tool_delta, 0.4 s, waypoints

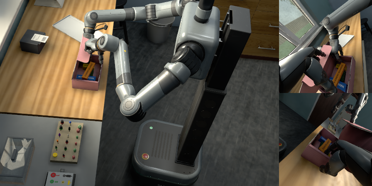R -147 1291 1409, 0 99 -14, -11 -14 -98, 14, tips 17 25 124, 25 67 125, 6 43 70, -13 40 67. L -110 1147 1277, -10 99 11, 68 15 -72, 72, tips 17 13 122, 29 -107 123, 6 -44 75, -13 -40 67. Base. Camera 2095, 8 74 67, 99 -11 0

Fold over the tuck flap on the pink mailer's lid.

R501497517501504501501t500500500i500500500m500503514r500500500 L473470539526475501496t500500500i499507502m500500500r500500500 B500500500
